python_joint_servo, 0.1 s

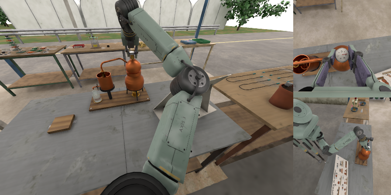R joints 48 111 -63 73 -98 92 36, 882 -101 1143, 58 -9 -81, -15 -99 0, 34. Torso joints 586. Base. Head -15 40. Camera 238 -22 1325, 74 -20 -64, -26 -97 0
arm.servo_j([0.842, 1.945, -1.101, 1.280, -1.713, 1.611, 0.634])
arm.gripper.move(0.034)
torso.move(0.586)
base.move(0.000, 0.000, 0.000)
head.move(-0.262, 0.698)

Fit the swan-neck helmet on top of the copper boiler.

arm.servo_j([0.844, 1.944, -1.101, 1.283, -1.714, 1.610, 0.635])
arm.gripper.move(0.074)
